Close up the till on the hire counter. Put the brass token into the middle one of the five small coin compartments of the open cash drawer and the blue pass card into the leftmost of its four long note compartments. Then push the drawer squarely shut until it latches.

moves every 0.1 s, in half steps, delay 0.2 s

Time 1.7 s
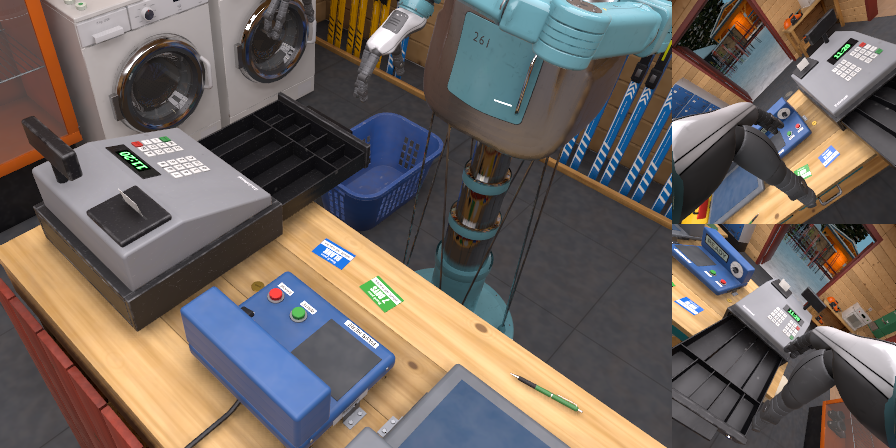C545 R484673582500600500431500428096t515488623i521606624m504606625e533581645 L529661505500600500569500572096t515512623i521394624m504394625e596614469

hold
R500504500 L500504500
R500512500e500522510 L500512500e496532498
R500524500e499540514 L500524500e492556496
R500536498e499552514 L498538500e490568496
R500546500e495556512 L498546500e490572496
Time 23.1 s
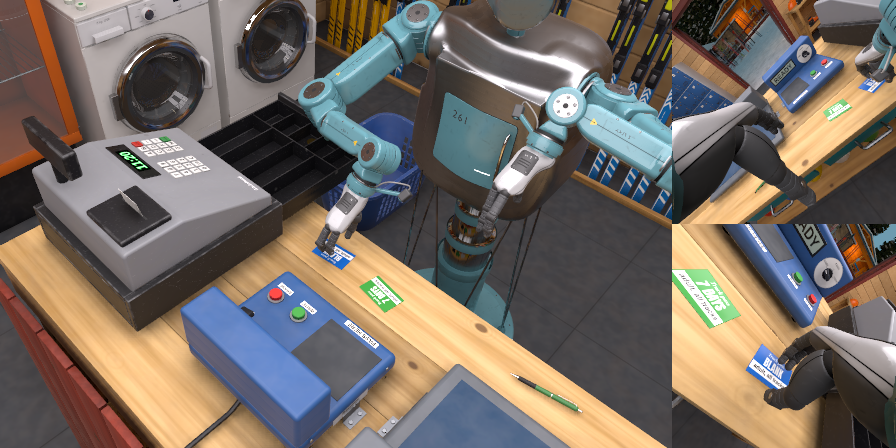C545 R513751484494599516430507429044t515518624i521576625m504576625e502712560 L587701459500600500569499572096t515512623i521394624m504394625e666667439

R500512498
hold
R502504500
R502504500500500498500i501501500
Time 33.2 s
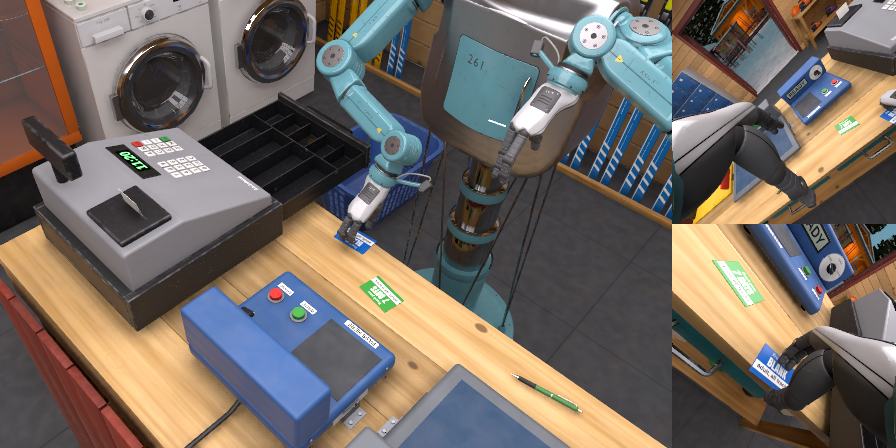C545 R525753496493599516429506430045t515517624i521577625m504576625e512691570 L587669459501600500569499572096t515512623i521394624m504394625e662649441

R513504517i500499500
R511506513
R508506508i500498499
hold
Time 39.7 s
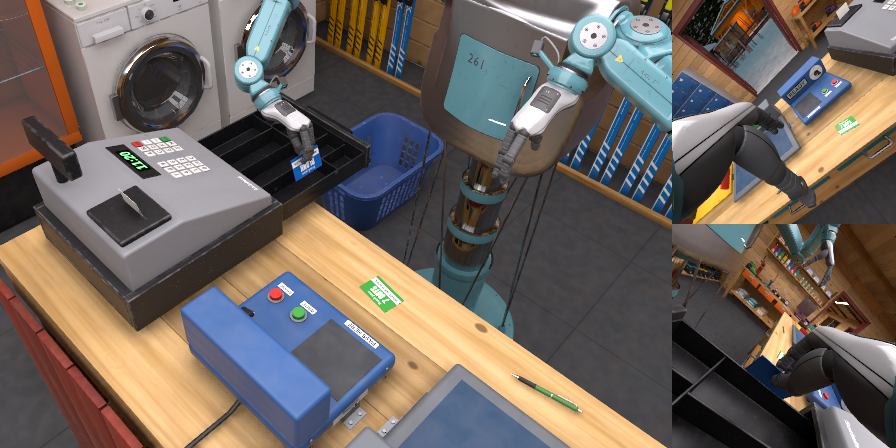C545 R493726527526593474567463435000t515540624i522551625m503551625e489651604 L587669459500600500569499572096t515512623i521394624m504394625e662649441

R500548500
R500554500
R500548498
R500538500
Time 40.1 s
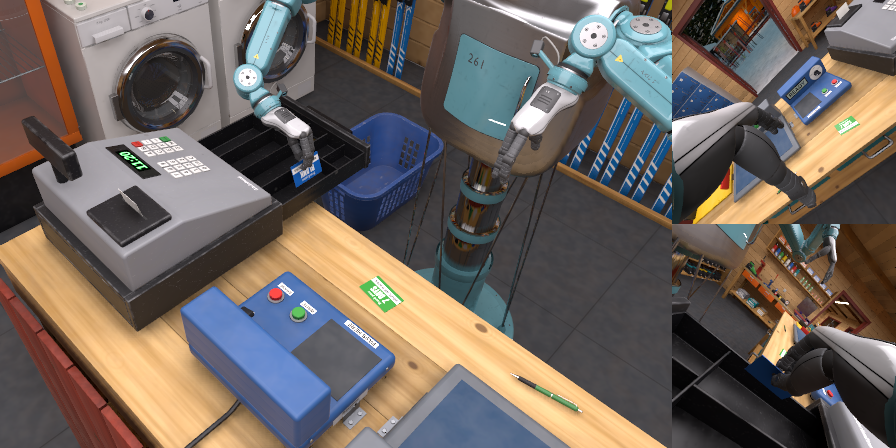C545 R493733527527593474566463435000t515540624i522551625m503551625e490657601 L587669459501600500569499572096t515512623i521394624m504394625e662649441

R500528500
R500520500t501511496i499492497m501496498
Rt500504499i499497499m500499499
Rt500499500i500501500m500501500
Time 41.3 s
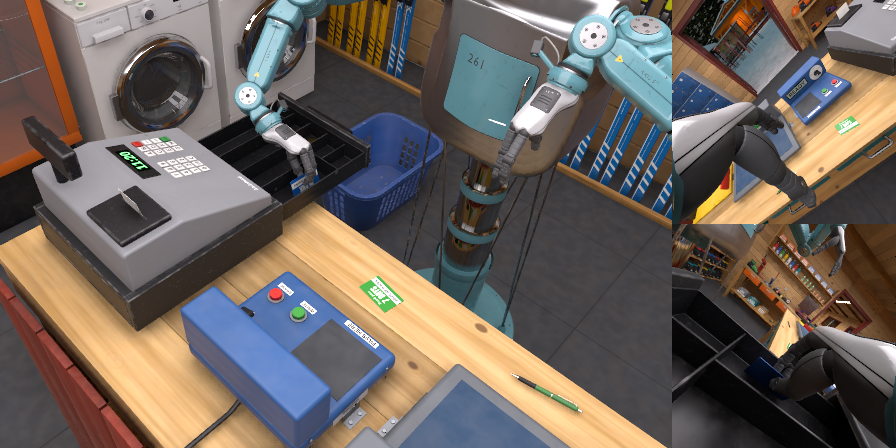C545 R493741527527593474566463435017t515530624i522562625m504562625e491661598 L587669459501600500569499572096t515512623i521394624m504394625e662649441

Ri499501500
R500498500
R500482500
R500464500
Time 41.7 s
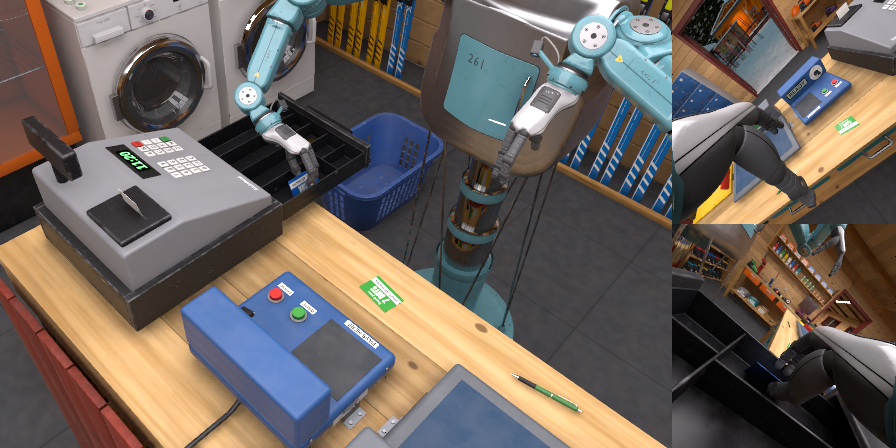C545 R493741527527593474566463435024t515528624i521566625m504566625e491661598 L587669459501600500569499572096t515512623i521394624m504394625e662649441

R500444500
R500434500
R500442500
R500460500
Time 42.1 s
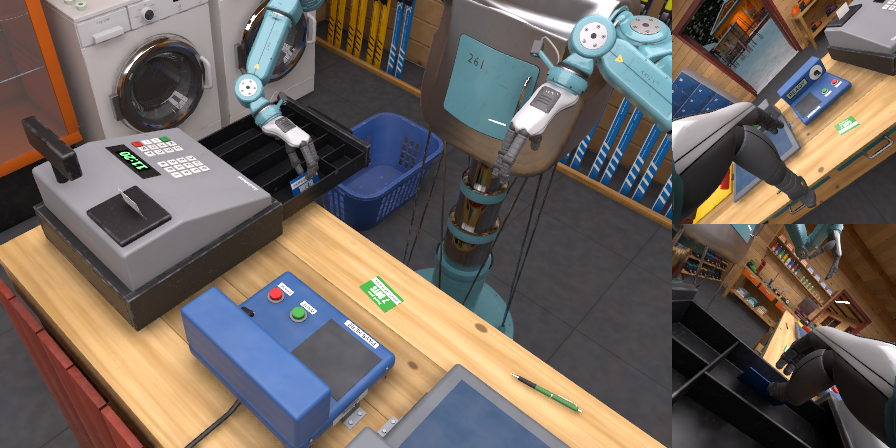C545 R493732527527593474566463435024t515528624i521566625m504567625e490655603 L587669459501600500569499572096t515512623i521394624m504394625e662649441

R500480500
R500492500
hold
hold
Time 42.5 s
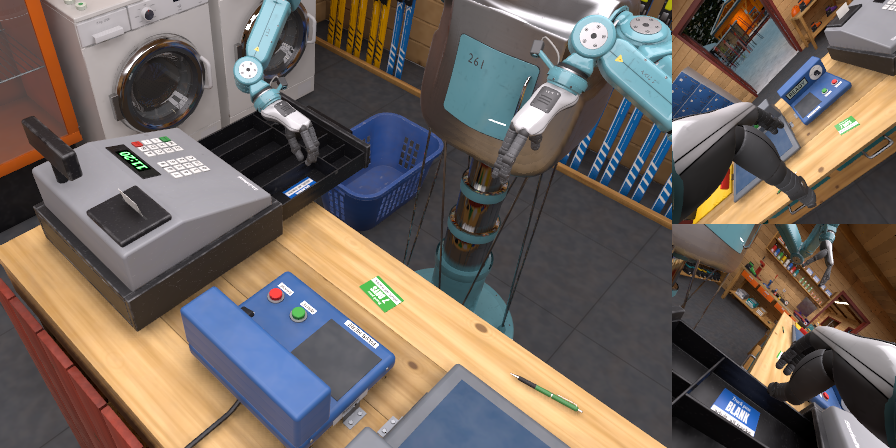C545 R493725527527593474566463435024t515528624i521566625m504567625e489652605 L587669459501600500569499572096t515512623i521394624m504394625e662649441

hold
hold
Re503518514
Re505532520
Re507534520
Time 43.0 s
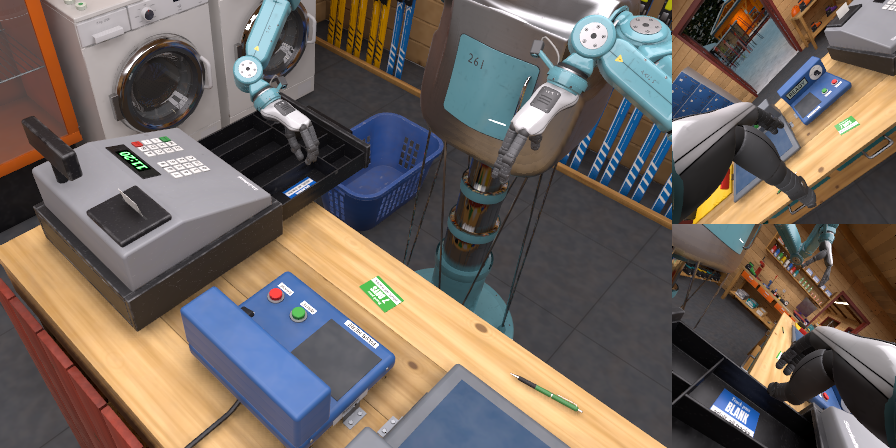C545 R493725527527593474566463435024t515528624i521566625m504567625e489653605 L587669459500600500569499572096t515512623i521394624m504394625e662649441

Re507530516
Re507530514
Re507532512
Re510532510
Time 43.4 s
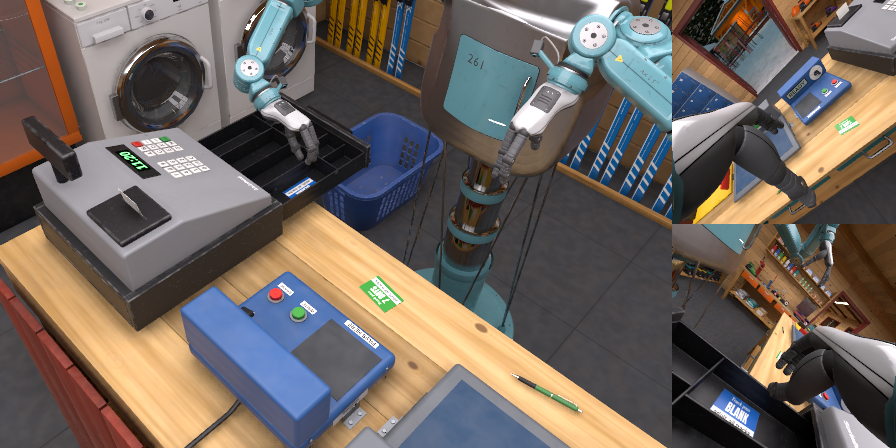C545 R493725527527593474566463435024t515528624i521566625m504567625e490658608 L587669459500600500569499572096t515512623i521394624m504394625e662649441

Re512536511
Re512534509
Re512532507
Re512532505
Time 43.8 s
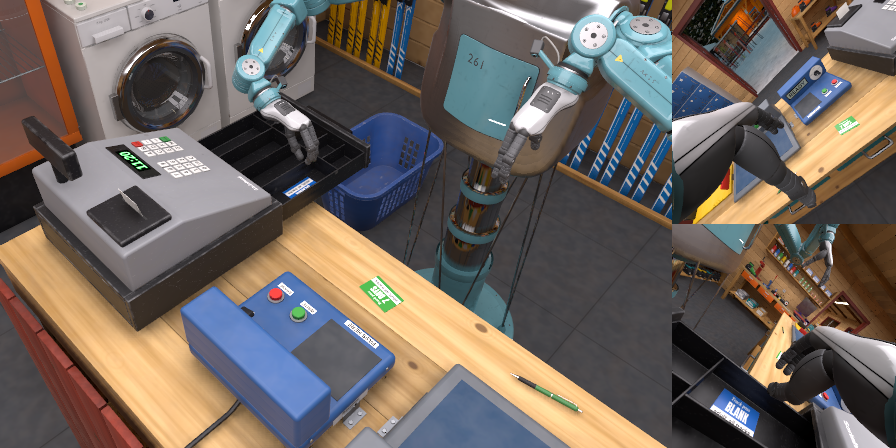C545 R493725527527593474566463435024t515528624i521566625m504567625e493667611 L587669459500600500569499572096t515512623i521394624m504394625e662649441

Re514534505
Re514536503
R502500504498502500500t500505500i500495500m501495500e514528511
R505500514498508500500e511512529
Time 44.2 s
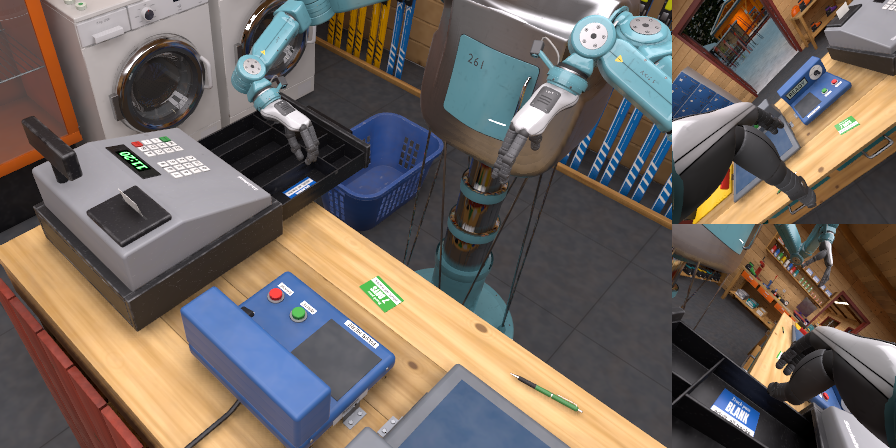C545 R493725527527593474566463435024t515528624i521566625m504567625e496674612 L587669459501600500569499572096t515512623i521394624m504394625e662649441

R511500529500514500500t500505500i500494500m500495500
R516502543500522500500t500504500i500494500m500495500
R519502553500528500500t500504500i500494500m500495500
R525502563500532500500t500504500i500494500m500495500
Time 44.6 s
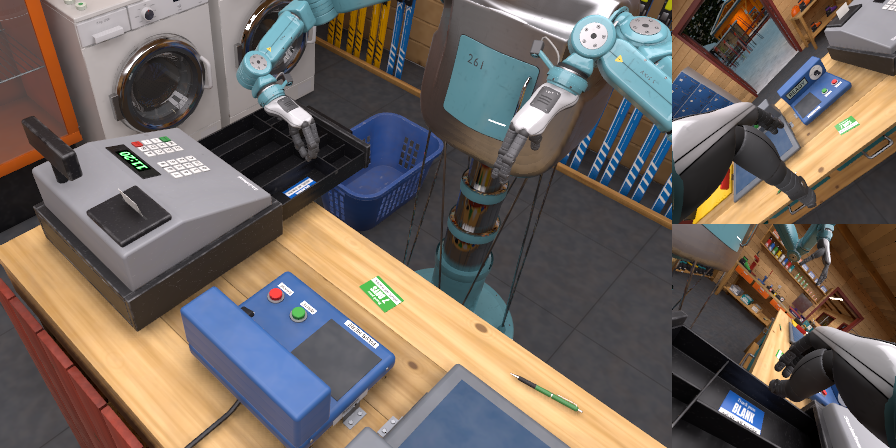C545 R495725533524593471560462429012t515533624i521559626m504560625e498674622 L587669459501600500569499572096t515512623i521394624m504394625e662649441

R529502569500536500500t500504500i500494500m500495500
R529500573498538498500t500504500i500495500m500495500
R527500569498536498500t500504500m500495500
R525502561500532500500t500505500
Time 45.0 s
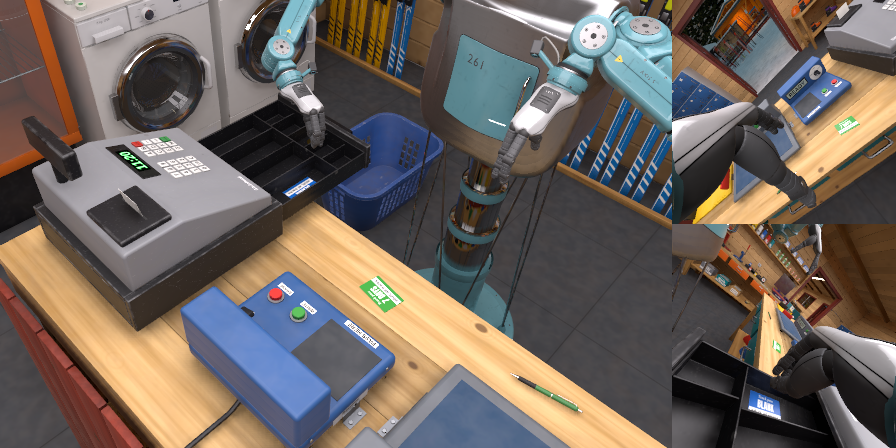C545 R500725547516593466539462416000t515538624i521553626m504554626e504661642 L587669459501600500569499572096t515512623i521394624m504394625e662649441

R523502555500530500500t500502499i500497498m500499499
R521502555500528500500t500507498i500494498m500497499
R519502555500528500500t501510496i499492497m500496498
R519502557500530500500t500504499i500497499m500499500
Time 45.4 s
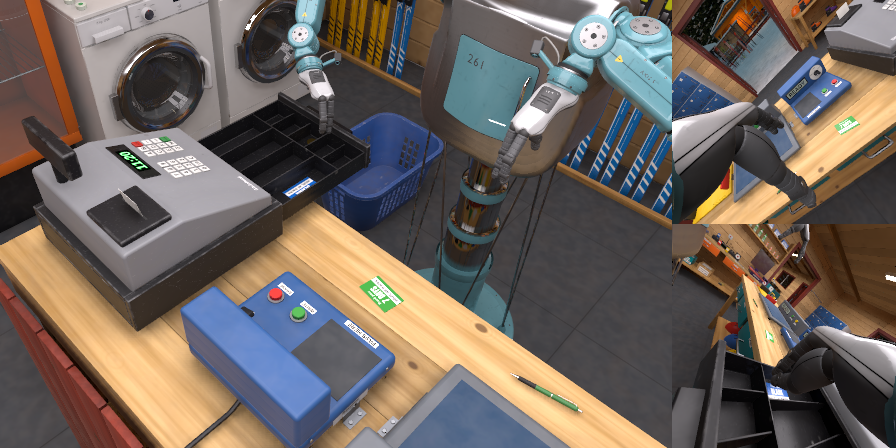C545 R505726559508593463519462409000t515541624i521551626m504550625e507643649 L587669459501600500569499572096t515512623i521394624m504394625e662649441

R521502563500534500500
R527502567500536500500
R529504571500538500500
R529504573500538500500
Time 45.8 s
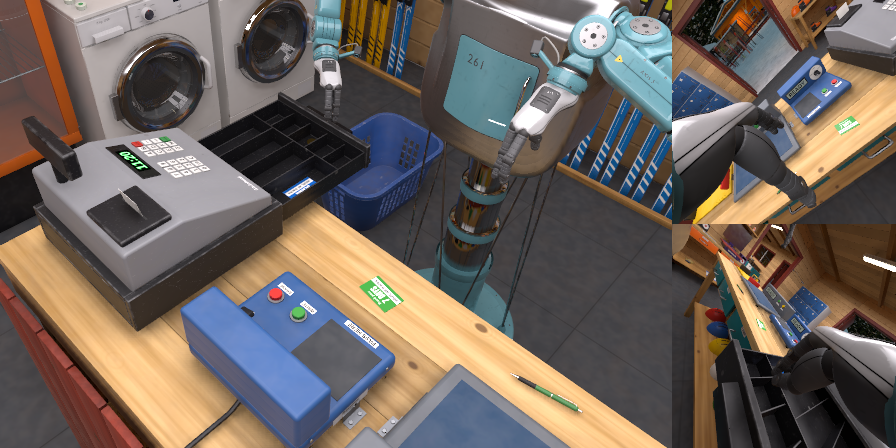C545 R510726572499593462497462407000t515541624i521551626m504550625e515635656 L587669459501600500569499572096t515512623i521394624m504394625e662649441

R529504573500538500500
R529508571500538500500e537484522
R529518571500538500500
R529532567500536498500
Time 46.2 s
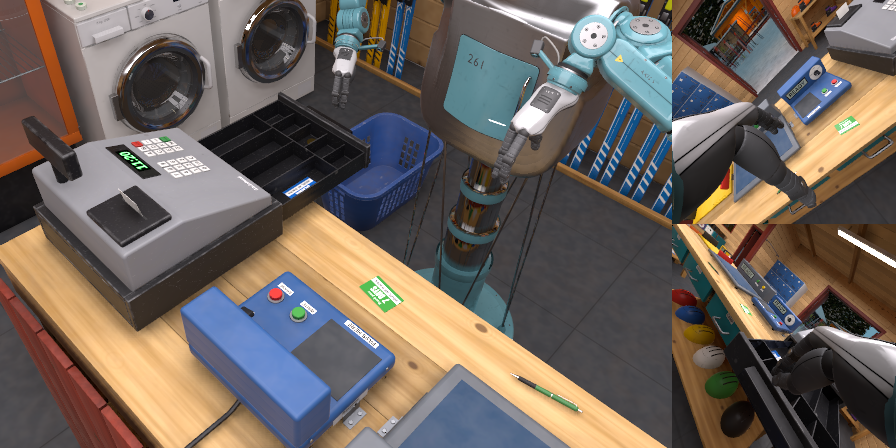C545 R515727587488592463471462412000t515541624i522551626m504550625e524630662 L587669459501600500569499572096t515512623i521394624m504394625e662649441

R522556549502524498500e457546478
R511574527502512500500e432572461
R500572506e442574461
R490554492e465558472
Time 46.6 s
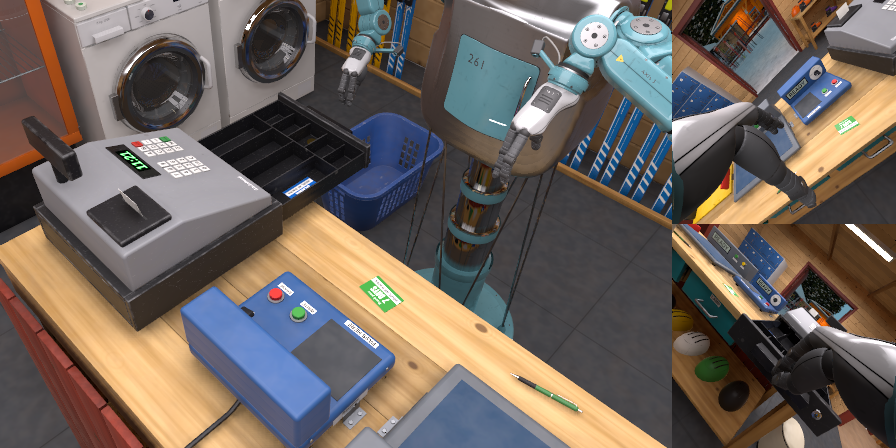C545 R520737598482592466455462419000t515541624i522551626m504550625e517638658 L588669459500600500569499572096t515512623i521394624m504394625e662649441

R483532481
R477516473
R473506469
R471502469
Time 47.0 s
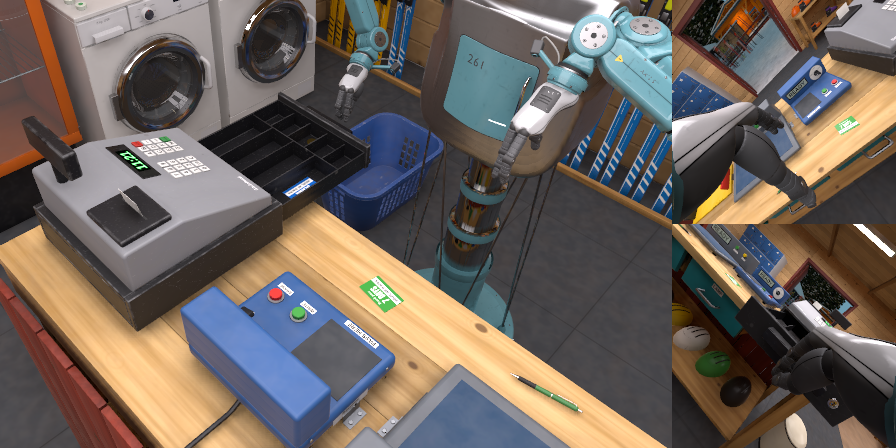C545 R517745596482592467455462419000t515541624i522551626m504550625e513646655 L588669459500600500569500572096t515512623i521394624m504394625e662649441

R469498469
R468498466
R456498456
R447500445
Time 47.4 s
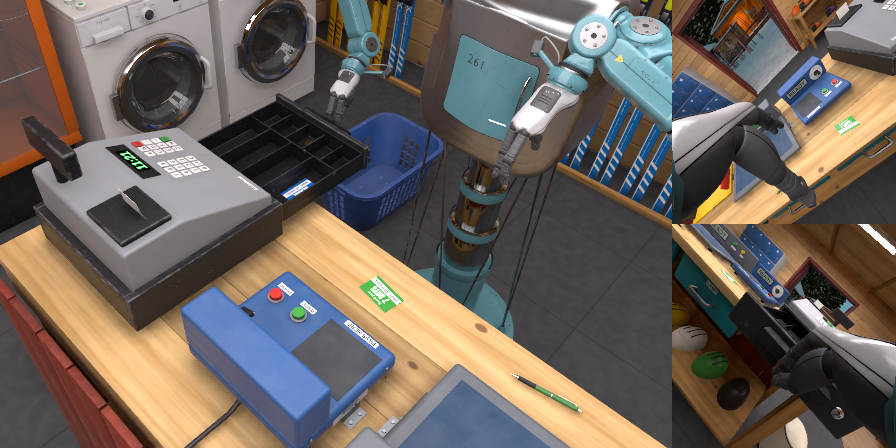C545 R511746589482593467455462419000t515541624i522551626m504548624e512647654 L588669459500600500569500572096t515512623i521394624m504394625e662649441

R437500433
R429500427
R426498422
R426498422
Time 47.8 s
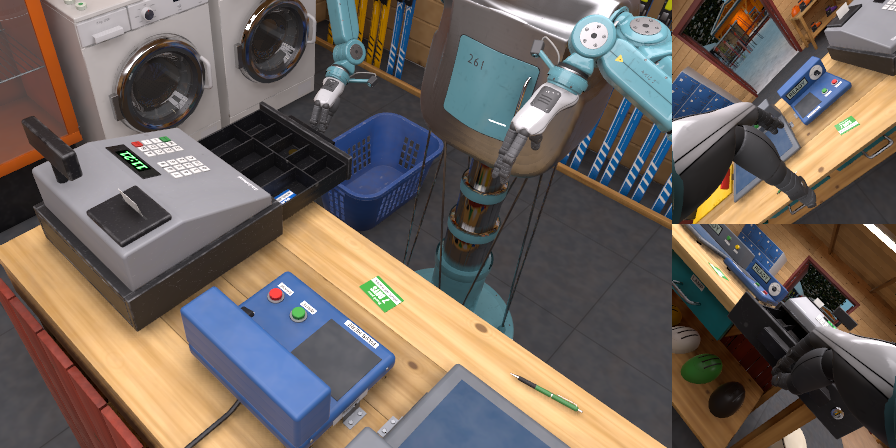C545 R498746575482593467455462419000t515541624i522551626m504548624e509651650 L588669459500600500569500572096t515512623i521394624m504394625e662649441

R426498422
R426500422
R426500424
R429500427e472524449
